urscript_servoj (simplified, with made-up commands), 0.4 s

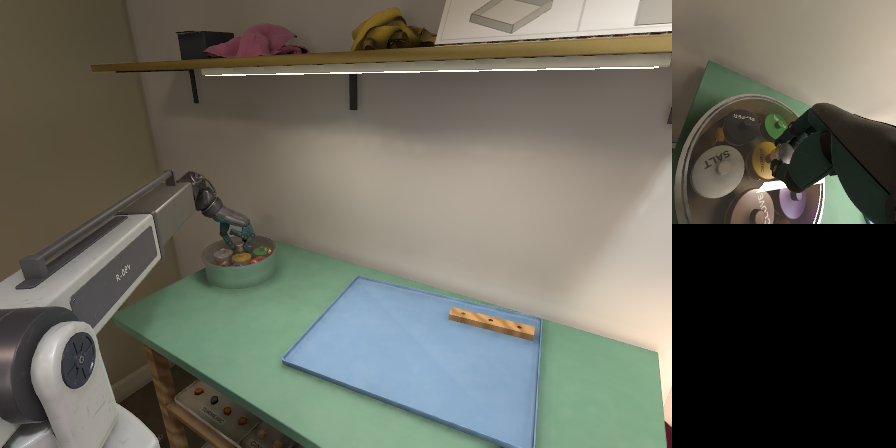R joints -22 88 238 -36 -79 72, 794 183 88, -5 -4 -100, 67 -74 0, 17, tips 15 31 121, 23 63 123, 5 63 122, -7 29 64, -17 31 56. Torso joints 653. Base. Camera -137 -440 586, 88 29 -38, 31 -95 -3
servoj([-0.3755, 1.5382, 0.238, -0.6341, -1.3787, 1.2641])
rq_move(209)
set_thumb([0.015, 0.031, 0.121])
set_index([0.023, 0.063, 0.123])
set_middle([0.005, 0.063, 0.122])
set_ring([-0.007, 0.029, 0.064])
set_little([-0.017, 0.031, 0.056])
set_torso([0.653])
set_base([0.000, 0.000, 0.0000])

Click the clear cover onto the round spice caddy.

servoj([-0.3753, 1.5391, 0.237, -0.6349, -1.3806, 1.2627])
rq_move(203)
set_thumb([0.015, 0.030, 0.121])
set_middle([0.005, 0.064, 0.121])
set_little([-0.017, 0.031, 0.058])
set_torso([0.654])
set_base([0.000, 0.000, 0.0002])
